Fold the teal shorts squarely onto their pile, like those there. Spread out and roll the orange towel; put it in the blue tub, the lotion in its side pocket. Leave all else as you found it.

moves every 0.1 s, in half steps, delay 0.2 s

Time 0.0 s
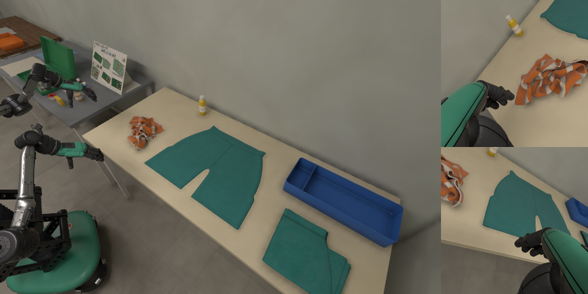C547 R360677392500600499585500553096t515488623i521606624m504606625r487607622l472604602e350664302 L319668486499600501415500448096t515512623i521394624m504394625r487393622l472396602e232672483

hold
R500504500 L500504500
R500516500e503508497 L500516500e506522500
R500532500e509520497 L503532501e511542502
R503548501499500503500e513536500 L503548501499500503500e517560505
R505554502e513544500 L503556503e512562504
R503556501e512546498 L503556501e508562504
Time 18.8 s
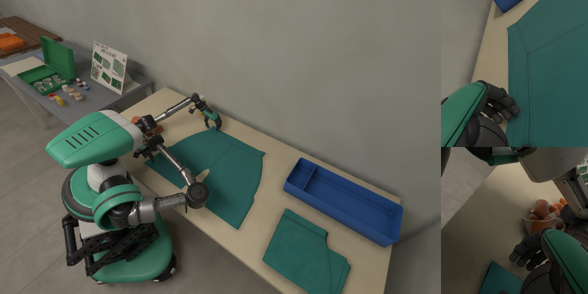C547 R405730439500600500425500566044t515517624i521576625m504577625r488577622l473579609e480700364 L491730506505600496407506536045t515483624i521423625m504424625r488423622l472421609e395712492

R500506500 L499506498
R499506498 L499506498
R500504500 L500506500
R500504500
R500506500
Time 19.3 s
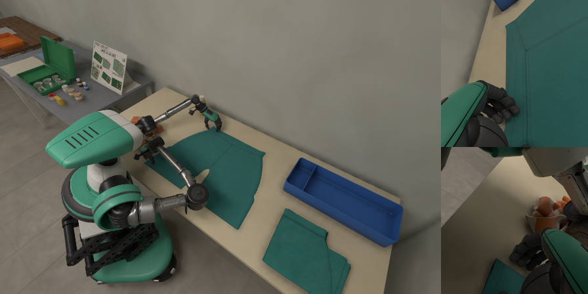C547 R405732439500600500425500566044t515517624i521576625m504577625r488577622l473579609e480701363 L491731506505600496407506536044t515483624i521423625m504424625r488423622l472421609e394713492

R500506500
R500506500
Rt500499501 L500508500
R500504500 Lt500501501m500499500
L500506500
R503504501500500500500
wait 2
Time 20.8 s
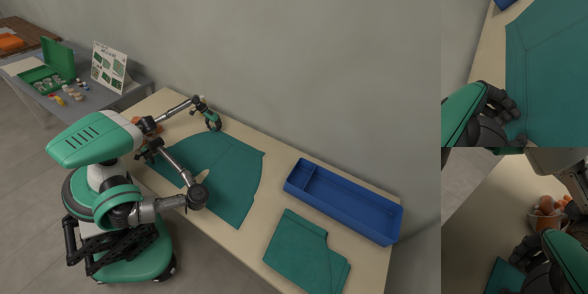C547 R405732438500600500425500566033t515524624i521571625m504573625r488572622l473574609e480701363 L492732505505600496407506536006t517455617i521438623m504430623r488429622l472427609e395713491

R501502497t502515496i500491498m500495499r500496500l500496500 L504502499t501492498i500511498m500506500r500506500l500506500
R503504497t504533488i499481495m500489497r500496500 L504504499t500497500i500509498m500504500r500506500l500506500
R505504496t506540481i499477493m500487496r500496500l500496500 L504506499t499500501i500508498m500503500r500506500l500506500
R504502499t504527485i500483494m500489497r500495500l500495500 L504506499500500500500t499504502i500505499
R504502499t502516491i500485494m500492498r500494500l500494500 L504508499t499503502
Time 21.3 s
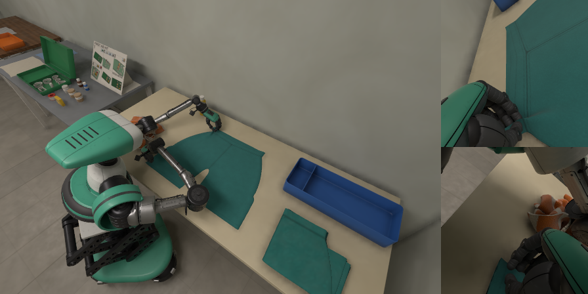C547 R406733438500600500425500566000t517551616i520558622m504563623r488566622l472569609e480701362 L493732505506600496407507536000t517453618i521439624m504437623r488438622l472436609e395713491

R504504499t502512494i499485495m500496500r500495500l500495500 L504508499m500501500r500501500l500501500
R504504499t498480509i499503503m500504504r500499500l500499500 L504506499t501492498i500508498m500503500r500501500l500501500
R504506499t498482508i500506502m500507504r500499500l500499500 Lt503482491i499513495m500506498
R506506498t500496503i500499500m500502502r500497500l500497500 L504508499t504474485i499518492m500509497r500501500l500501500
R506506498t500494502i500502501m500501501r500498500l500498500 L504508499t504473484i499520492m500509497r500502500l500502500
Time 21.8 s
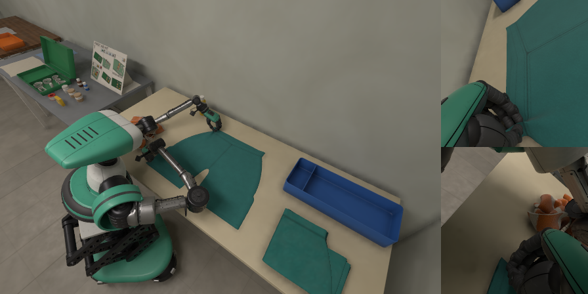C547 R406733437500600501425499566003t515541622i521559624m504559624r488561622l472563609e480702361 L493731504506600496407507536000t516454620i521440624m504440624r488441622l472439609e396713491

R506506498t499495502i500500501m500498501r500497500l500497500 L504506501t505473484
R505506496i500499501m500498501 L504506499t505473483i499522491m501509497r500502500l500502500
R505504496t500499502i500498501m500497501r500495500l500495500 L506508498t505472482i498523490m501510496r500503500l500503500
R505506496i500498501m500497501r500495500l501495500 L506508498
R506506498t500501501i500496500m500496500r500495500l501495500 Lt506471482i498523490
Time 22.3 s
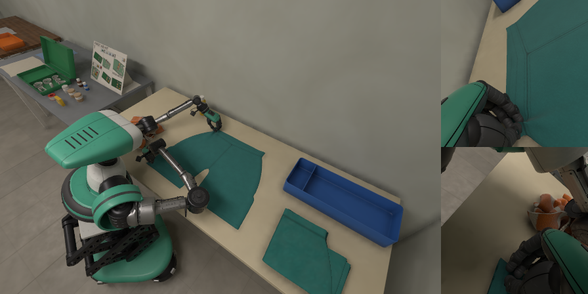C547 R407732437500600501425499566002t515540623i521558625m504557625r488556622l472558609e480702360 L494731504506600496407507536000t515452620i521441625m504443624r488444622l472442609e396712490

Rt500502501i500495500m500495500r500494500l500495500 L502506499i497523490m501510496r500501500l500501500
R504504499t500502501i500495500m500495500r500494500l500495500 Lr500501500l500501500
Rt500504500i500495500m500495500l500496500 Lt505471481m500511495r500502500
Rt500504500i500493499m500495500 Li495523489l500501500
Rt500504499i500496498m500499499 Lt505470481m500511495
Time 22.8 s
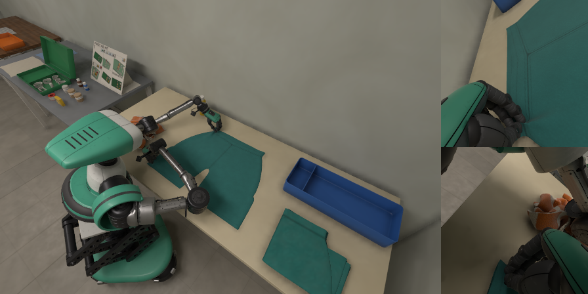C547 R408732437500600501425500566000t515543625i521553626m504551626r488547622l472550609e481702360 L495731504506600496407507536000t516452620i524442625m505442624r488446622l472444609e397712490

Rt502517493i499489495m500495497
Rt504532484i498482492m501491495 Ll501501500
Rt507543472i497474487m501488493 Li496524489m501512495r500501500
R501500502
R500498500t506533479i497479489m500490494r500501500l500501500 Ll500501500
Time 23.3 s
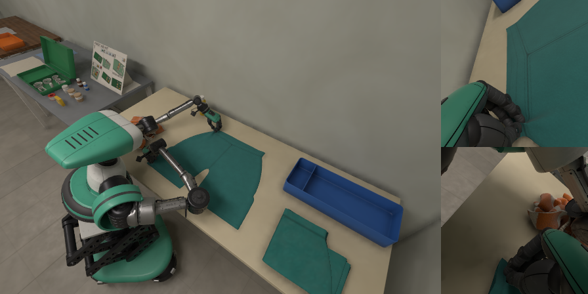C547 R408732437500600501425500566000t514548623i522551626m505549625r488547622l472549609e481702360 L495731504506600496407507536000t515451620i523442625m504443625r488447622l473445609e397712490

R502494499497500499500t504516493i498488495m500495498r500503500l500502500 Lt506469480i497525488
R502490499t502493500i500503499m500506500r500507499l500507500
R503488501497500499500t502490502i500504500m501504501r500504500l500506500 L501508502m501512494r500501500
R503492501t501489501i500504499m500506500r500507500l501506500 Lt506469480
Ri499503500m500503500r500504500l500503500
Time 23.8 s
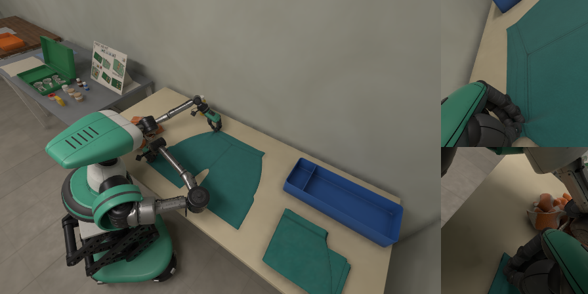C547 R408730436501600499425501566000t514545623i522553625m504553625r488552621l472555609e481700361 L495731504506600496407507536000t515451620i523442625m505443625r488448622l473446609e397712490

Rt501493500i499506500m501506500r500507500l500506500
Rt500496500i499504500m501503500r500504500l500504500
R502500499499500498500t500494500i500506500m500506500r500506500l500507500
Rt500497500i500503500m500503500r500503500l500503500
Rt500494500i500506500m500507500r500506500l500506500
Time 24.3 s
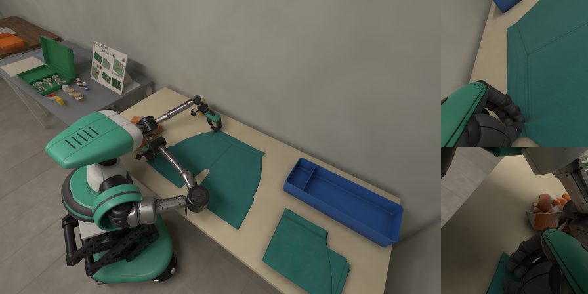C547 R408730436501600498425502566011t515534624i521560625m504559625r488560621l473562609e480700361 L495731504506600496407507536000t515451620i523442625m505443625r488448622l473446609e397712490

Rt500497500i500503500m500504500r500503500l500502500
R503502501t500494500i500506500m500506500r500506500l500506500
Rt500498500i500503500m500503500r500503500l500502500
Rt500494500i500506500m500506500r500506500l500507500
Rt500489500i500510500m500510500r500510500l500510500
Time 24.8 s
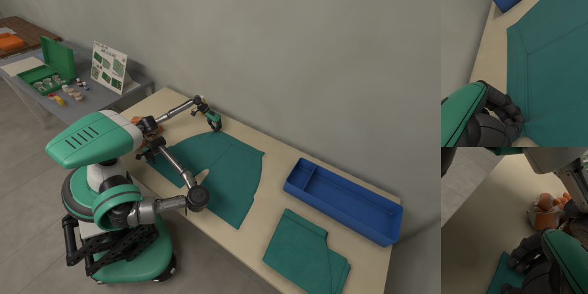C547 R409730436502600498425502566025t515527624i521567625m504567625r488568621l472569609e480700361 L495731504506600496407507536000t515451620i523442626m505443625r488448622l473446609e397712490

hold
Rl500505500
hold
hold
hold
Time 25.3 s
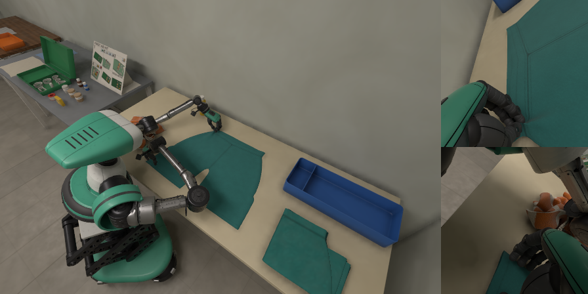C547 R409730436502600498425502566046t515516624i521577625m504577625r488578621l472580609e480700361 L495731504506600496407507536000t515451620i523442626m505443625r488448622l473446609e397712490

R500506500
R500514500
R502516499
R503510501
R503508501
Rm500500501
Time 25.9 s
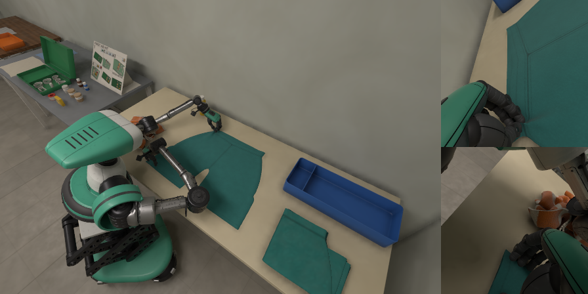C547 R409732436502600499425502566046t515516624i521577625m504577625r488578621l472580609e480701360 L495731504506600496407507536000t515451620i523442626m505443625r488448622l473446609e397712490

R502508499497500499500
hold
R503506501t500501501i499500501
Rm500501501
Rt501501501
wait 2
Rt500502499i500499500m500499500r500498500l500498500
Rt500503499i500498500
Rt500504500i500496500m500497501r500497500l500497500
R504506499t500511498i500494499m500498499r500495500l500495500
Rt502526493i500486497m500493498r500495500l500495500
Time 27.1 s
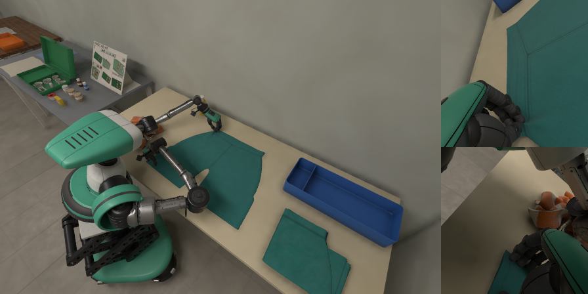C547 R408732437501600499425502566042t515519624i521576626m504575625r488576621l472577609e480701360 L495731504506600496407507536000t515451620i523442626m505443625r488448622l473446609e397712490

Rt503535488i500481495m500490497r500495500l500495500
R502506499t502523492i500486497m500492499r500495500l500495500
Rt500506499i500494499m500495500r500494500l500494500
R502504499t500497502i500497500m500498501r500494500l500494500
Rt499494503i500499500m500499501r500495500l500495500
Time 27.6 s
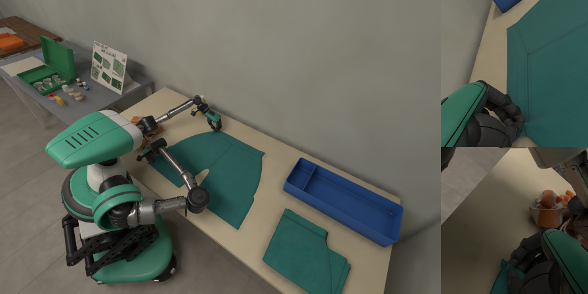C547 R409733436502600498425503566002t517546618i521561623m504565623r488567621l472569609e480701360 L495731504506600496407507536000t515451620i523442626m505443625r488448622l473446609e397712490

R502506499t499492504i500500501m500500501r500496500l501496500
Rt499492503i500502501
Rt500494502
Rt500493502i500504502m500502502r500502500l500502500
Rt500490502i500507502m500504502r500506500l500506500
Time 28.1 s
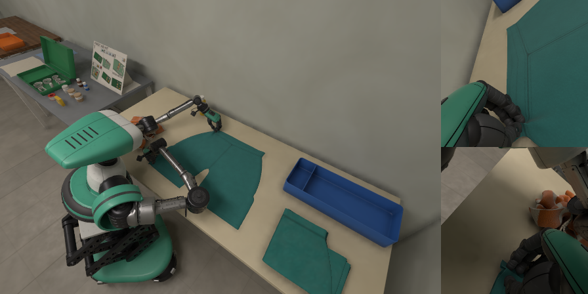C547 R409733436502600498425502566010t516537622i521560623m504564623r488561621l473563609e480701360 L495731504506600496407507536000t515451620i523442626m505443625r488448622l473446609e397712490

Rt499489502i500508502m500505502r500508500l500508500
Rt499490502i500509502m500506502
Rt499491501i500509501
Rt500493501i500508501m500505501
R503508501i500508501m500505501
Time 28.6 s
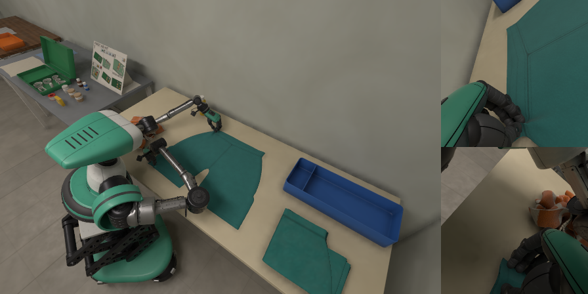C547 R409732436502600498425502566025t515526624i521566625m504567625r488569622l473571609e481701360 L495731504506600496407507536000t515451620i523442626m505443625r488448622l473446609e397712490

R503506501t501500500i500504501m500502501r500497500l500497500
Rt501511498i500497500m500498500r500494500l500495500
R502506499t502523493i500490498m500494499l500495500
Rt503532487i500484495m500491497
Rt503528486i500484494m500491497r500498500l500497500
R502504499t502517492i499489496r500497500l500497500
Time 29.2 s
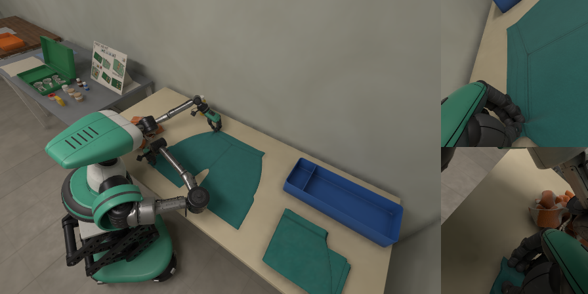C547 R409733436502600498425503566006t516541620i521561623m504564624r488564622l473566609e481701360 L495731504506600496407507536000t515451620i523442626m505443625r488448622l473446609e397712490

R502506499t501511496i499491498m500496500l500497500
Rt501506498i500493498r500497500l500497500
Rt500501500i500495499m500497500r500497500
Rt500498502i500497500m500498500r500497500l500498500
Rt500497502i500498500
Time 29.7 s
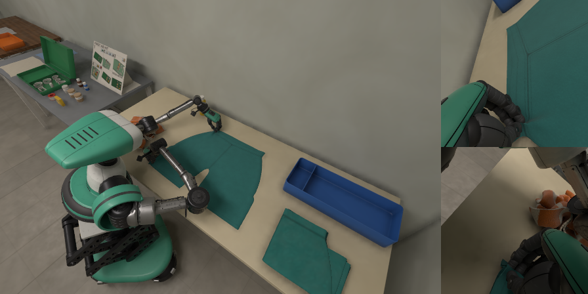C547 R409733436502600498425502566001t516544620i521560624m504560624r488559622l472561609e481701360 L495731504506600496407507536000t515451620i523442626m505443625r488448622l473446609e397712490

Rt500495502i500500501m500500501r500501500l500501500
R504506499t499491503i500501501r500503500l500503500
Rt500498502i500502501m500501501r500499500l500499500
Rt501508498i500498499m500499500
Rt501514495i500495498m500497499
Rt502517493i500492497m500495498r500498500l500498500
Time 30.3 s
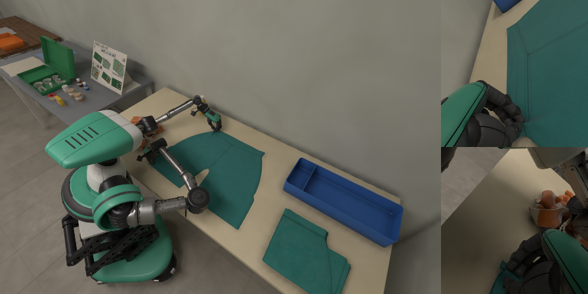C547 R409732436502600498425502566004t516540623i521559624m504560624r488558622l472560610e481701360 L495731504506600496407507536000t515451620i523442626m505443625r488448622l473446609e397712490

Rt503522489i499488496m500494498
R504506499t504529484i499484494m501492497
Rt505533480i499481492m501491496
Rt505534479i499480492m501490496
Ri500479491r500499500l500499500
Rm500489496
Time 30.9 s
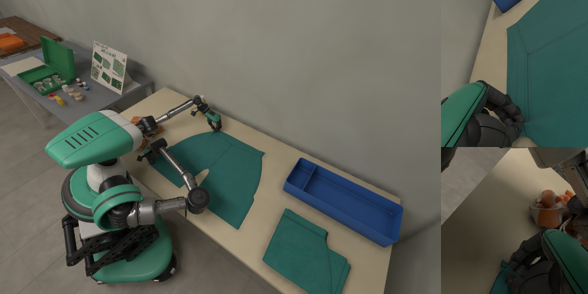C547 R409733436502600498425503566000t515544622i518559624m504558624r488557622l472558609e481701359 L495731504506600496407507536000t515451620i523442626m505443625r488448622l473446609e397712490

R504506501t508534478r500498500l500499500
hold
Rl500499500
Rt507535478
hold
Ri503478491m501489495
hold
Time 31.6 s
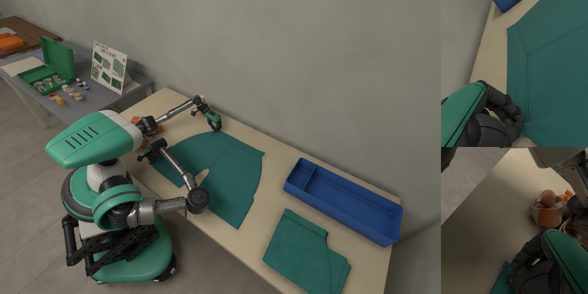C547 R409733436502600498425503566000t514544622i516559624m503558624r488555622l472557609e481701359 L495731504506600496407507536000t515451620i523442626m505443625r488448622l473446609e397712490

R502508499
R502504499m501488495r500499500l501499500 L500506500
R505492496500500500500t506535478 L502498499
R509476495 L504490499501502504500
R510462492503500501500m502487495r500498500l500499500 L503482497
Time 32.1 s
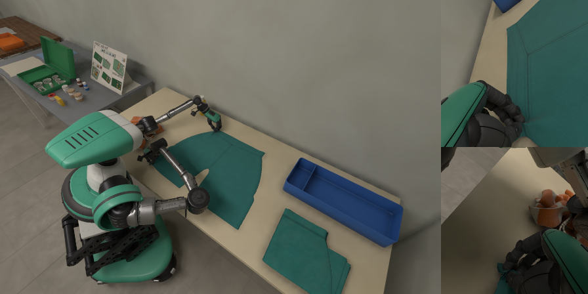C547 R410732436502600498425503566000t514546621i526554624m503558624r488554622l473556609e481701359 L495731504506600496407507536000t515451620i523442626m505443625r488448622l473446609e397712490

R508458493 L503476497
R508460493501500502500 L503474497501500502500
R511460494501500502500l500499500 L503476497
R517462489m501485493 L504478494501500502500
R524466483 L506480494503500501500
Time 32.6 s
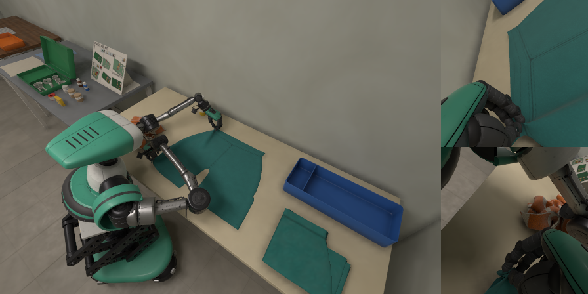C547 R413722434501600500425501566000t514549620i526554623m504559626r488553622l473555610e482698357 L496726503504600497407505537000t515451620i523442626m505443625r488449622l473446609e400708489

R529466479 L508482493503502501500
R529466479 L508482493501502502500
R529466479 L508482493501502502500
R529466479 L508482493503502503500
R530466478e504484471 L508480493
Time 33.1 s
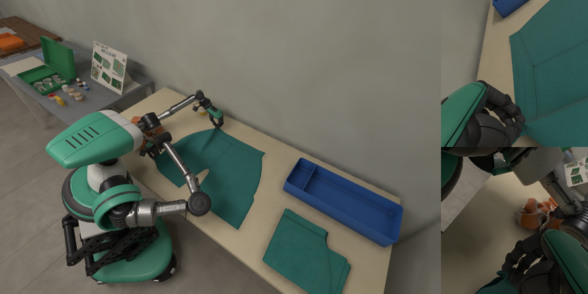C547 R420713429500600500425500566000t513549620i526554623m503559626r488553622l472554609e483695351 L498721501502600498408503538000t515451620i523442626m505443625r488449622l473446609e403703488

R529466479 L508480493
R529466479 L508482493501502502500
R529466479 L508482493
R530466478 L508480493503502501500
R527468482 L505482492503502501500
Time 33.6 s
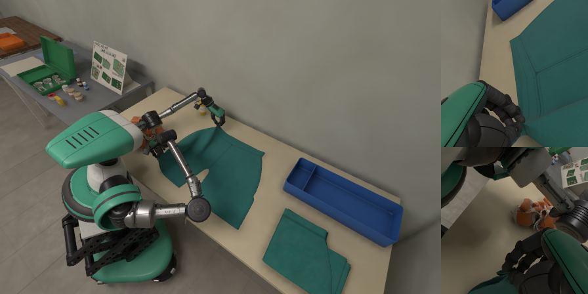C547 R427704424500600500425500566000t513549620i526554623m503559626r488553622l472554609e484692344 L500716500500600499408501540000t515451620i523442626m505443625r488449622l473446609e406698485

R517478488
L502496499
hold
hold
hold
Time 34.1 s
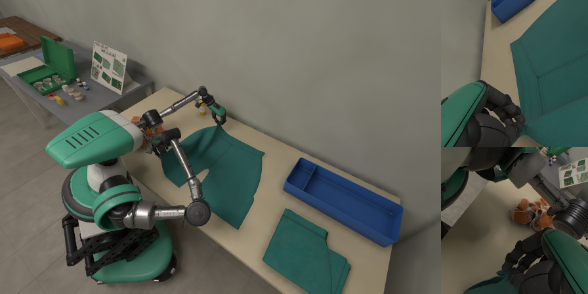C547 R431700421500600500425500566000t513549620i526554623m503559626r488553622l472554609e484691342 L501714499500600500409500540000t515451620i523442626m505443625r488449622l473446609e408695484

hold
B502495500
B506485500
B512472500
L506502494501500502500 B517461500
B521452500
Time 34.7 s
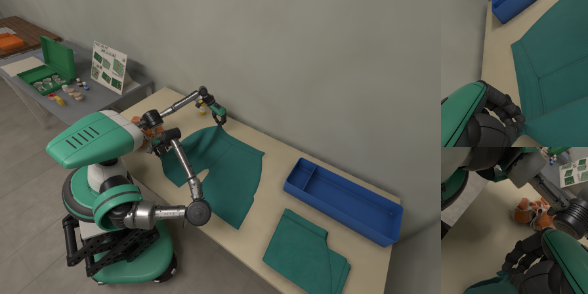C547 R434700419501600499425501566000t513549620i526554623m503559626r488553622l472554609e489691338 L503714497500600500408500540000t515451620i523442626m505443625r488449622l473446609e412695480

R504500499501500502500 B524445500
B526441500
B526441500
B524443499
L498498501 B522448499
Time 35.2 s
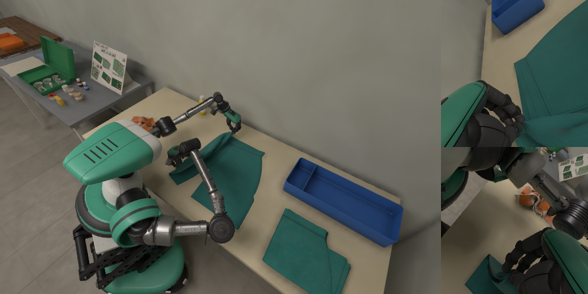C547 R459700402500600500425500566000t513549620i526554623m503559626r488553622l472554609e514691321 L528714480499600500408500540000t515451620i523442626m505443625r488449622l473446609e438695463

B519455500
B515466500
B510478500
hold
hold
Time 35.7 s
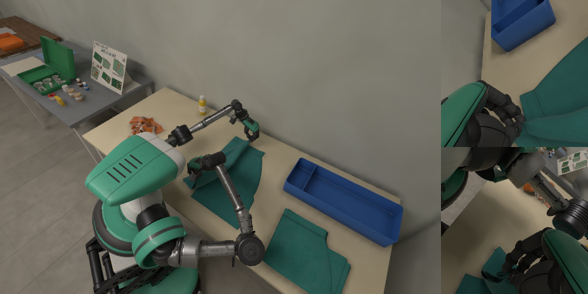C547 R480700387499600500425500566000t513549620i526554623m503559626r488553622l472554609e532691308 L549714464499600500409499540000t515451620i523442626m505443625r488449622l473446609e456695450

hold
hold
hold
hold
L498498501
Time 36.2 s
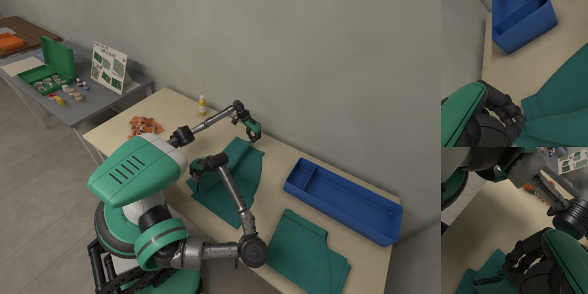C547 R480700387500600500425500566000t513549620i526554623m503559626r488553622l472554609e532691307 L549714464499600500409499540000t515451620i523442626m505443625r488449622l473446609e457695450

hold
hold
hold
hold
hold
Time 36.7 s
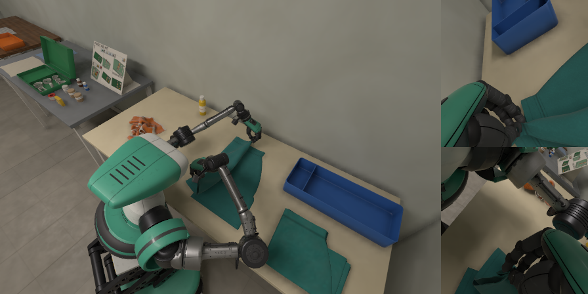C547 R480700387500600500425500566000t513549620i526554623m503559626r488553622l472554609e532691308 L549714464499600500409499540000t515451620i523442626m505443625r488449622l473446609e456695450

hold
R515506484 L503502497
R535516468 L506506494500502500500
R545520460 L509510490
R546518462 L509508490500502500500
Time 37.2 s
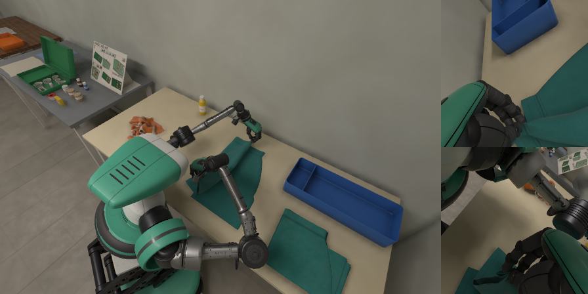C547 R482701385500600500425500566000t513549620i526554623m503559626r488553622l472554609e532693303 L550714464499600500409500540000t515451620i523442626m505443625r488449622l473446609e457695449

R544518463 L508510493500502500500
R544520463 L508508493502504499500
R544520463 L509510490
R543518461e485506446 L509510490499502498500
R544518463500500500500e483502447 L508510493499502498500
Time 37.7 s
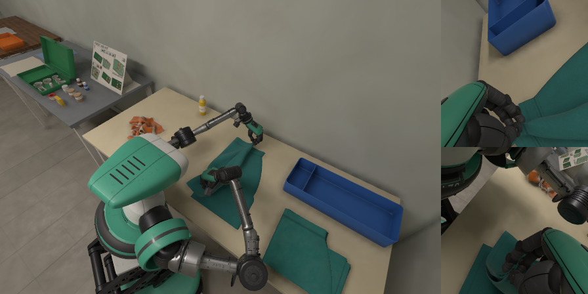C547 R494706375500600500425500566000t513549620i526554623m503559626r488553622l472554609e530698289 L552717462499600500410499543000t515451620i523442626m505443625r488449622l473446609e459695447

R542520463 L508508493500502500500
R535524468500498500500 L508510493500504500500
R529530475 L510514492500504500500
R526532478500498500500 L510516492500504500500
R527532480 L508514493500504500500
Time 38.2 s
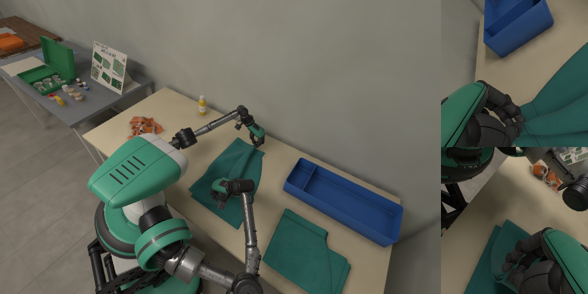C547 R504712366499600500425499566000t513549620i526554623m503559626r488553622l472554609e525699277 L555720460500600500411500545000t515451620i523442626m505443625r488449622l473446609e460694445

R526530478499498498500 L507514491500504500500
R526532478499498498500 L508514493502504499500
R524532478500498500500 L510514492502504499500
R524532478500498500500 L510514492500504500500
R526530478500498500500 L510514492
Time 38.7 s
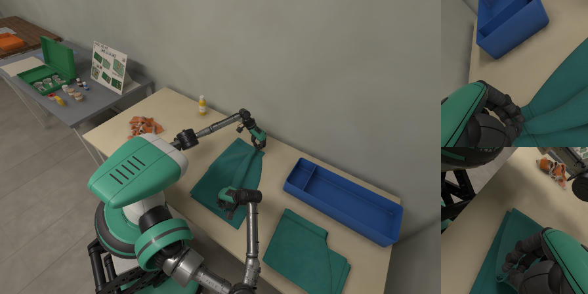C547 R511721361500600500424500565000t513549620i526554623m503559626r488553622l472554609e521701270 L557724458500600501412500548000t515451620i523442626m505443625r488449622l473446609e463693442

R524528478 L508514493500504500500
R514518486
hold
R500500500
hold
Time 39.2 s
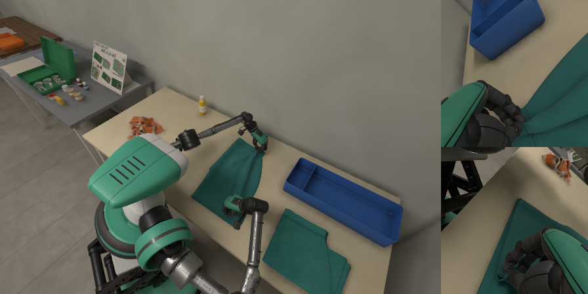C547 R516727356500600501423499564000t513549620i526554623m503559626r488553622l472554609e518701266 L559727456500600500414500551000t515451620i523442626m505443625r488449622l473446609e465690438

hold
R501504496497498497500 L499504498500498500500
R500510494496498495500 L499508498
R500512494495500493500 L497510499499498498500
R502512493495500493500t507530480 L499506498499498498500i496525488
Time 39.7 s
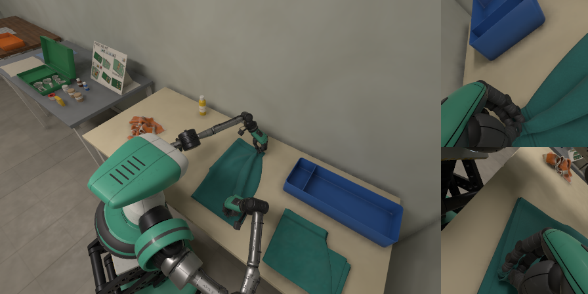C547 R517728356501600499422501563000t514549620i526554623m503559626r488553622l472554609e519701266 L559728456500600500413500550000t515451620i523442626m505443625r488449622l473446609e464692439

R502508495496500495500t506522488i494487495m501488495r500501499l500501500 L500504500499496498500t504478488i496520492m500510496r500499500l500499500
R502504495497500497500t503502499i495496499m501495498r500505500l500505500 L501502497t501498499i497508497m499503499r500495500l500495500
R504502494497500497500t502487503i497504501m501499499r500507500l500506500 L501502497497496499500t501513503i500500499m499498500r500492500l500494500
R505502496t503486504i498504501l500506500 L502500499497496499500t502514504r500494500l500494500
R506500498497500497500t504483503i498507501m501503499r500506500l500506500 L504500499t502518504i501496500m500495500r500493500l500493500
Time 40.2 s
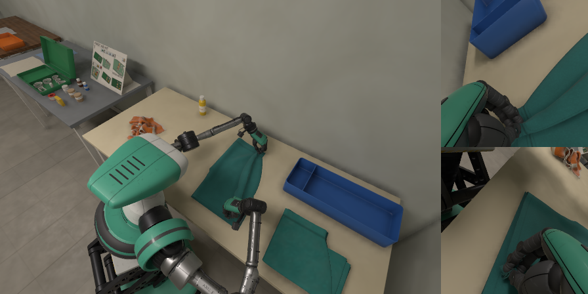C547 R517730354505600496423507563000t512547621i523556625m503560626r487556622l472557609e518701266 L559729456501600500412501548000t513453621i520441626m504442626r488446622l473443609e463696441

R505500496t503490502i498505501m500503500r500502500l500503500 L501500497499496498500t501513502i500497500m500497500r500497500l500496500
R503498497499500496500t501494500i498508500m500507500r500505500l500505500 L501498497t501514500i500495500m500495500r500494500l500494500
R503500497499500496500t499500500i499505500m500505500r500502500l500503500 L502500499499496498500t500508500i500498500m500498500r500498500l500498500
R504498499t499497500i499508500m500508500r500505500l500506500 L503498497497496499500t500510500i500495500m500495500r500495500l500495500
R505500496497500499500t499498500l500503500 L501502497497496499500i500496500r500496500
